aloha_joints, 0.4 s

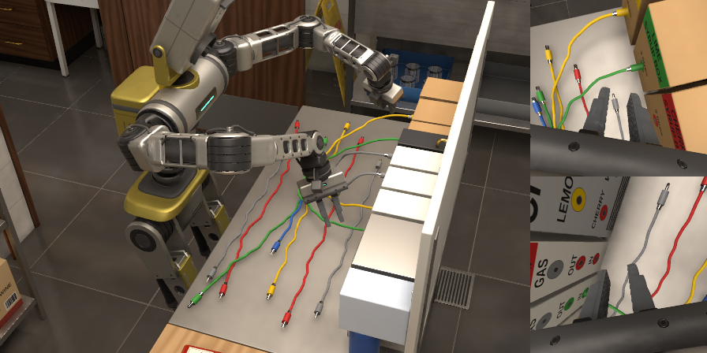R joints 113 19 -122 105 -98 67 -36, 478 -84 187, 37 -13 -92, -80 -55 -24, 23. L joints 89 58 -89 93 63 -101 97, 495 411 220, 11 47 -88, 91 -41 -11, 23. Torso joints 451. Base. Camera 812 -1283 1297, -31 72 -62, 93 36 -4
[1.556, 1.007, -1.556, 1.620, 1.092, -1.757, 1.687, 0.21, 1.967, 0.333, -2.121, 1.827, -1.709, 1.172, -0.627, 0.21, 0.451, 0.000, 0.000, 0.000]

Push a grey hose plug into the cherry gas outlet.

[1.524, 0.913, -1.502, 1.618, 1.147, -1.864, 2.024, 0.21, 1.893, 0.310, -2.172, 1.692, -1.619, 1.274, -0.543, 0.21, 0.451, 0.000, 0.000, 0.000]
